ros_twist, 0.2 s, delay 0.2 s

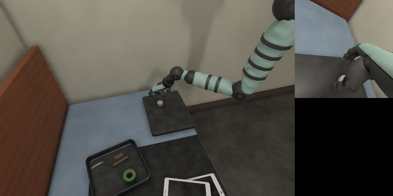R 498 -8 102, 0 1 -100, 100 3 0, 60, tips 15 9 124, 24 85 126, 5 84 125, -11 40 66, -27 38 59. Base. Camera 150 743 828, 37 -67 -65, -90 -42 -9

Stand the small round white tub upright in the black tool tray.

twist: {linear: {x: 0.004, y: -0.062, z: -0.033}, angular: {x: -0.03, y: 0.01, z: -0.10}}
gripper: {position: 0.060}
thumb: {thumb_x: 0.000, thumb_y: 0.000, thumb_z: 0.000}
index: {index_x: 0.000, index_y: 0.000, index_z: 0.000}
middle: {middle_x: 0.000, middle_y: 0.000, middle_z: 0.000}
ring: {ring_x: 0.000, ring_y: 0.000, ring_z: 0.000}
little: {little_x: 0.000, little_y: 0.000, little_z: 0.000}
cmd_vel: {linear: {x: 0.000, y: 0.000}, angular: {z: 0.00}}
